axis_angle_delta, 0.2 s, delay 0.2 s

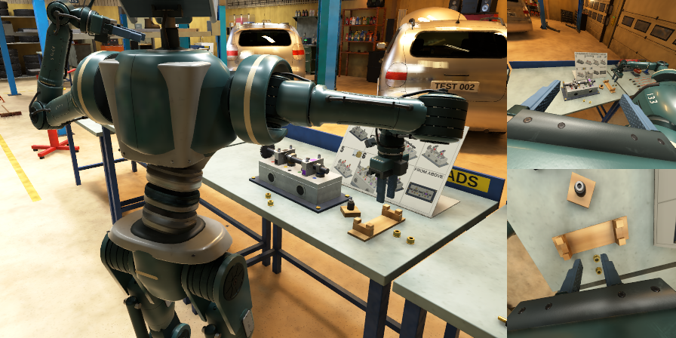R 373 -438 110, 4 -1 -100, 88 -48 4, 34. L 239 270 531, 55 -77 -31, -81 -58 0, 110. Base. Camera -661 -530 554, 84 41 -35, 43 -90 -1

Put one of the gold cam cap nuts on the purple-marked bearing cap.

right position: -3.5 -7.4 -4.0; rotation: 0.07 0.15 0.99 15.7
left position: 0.0 0.0 0.0
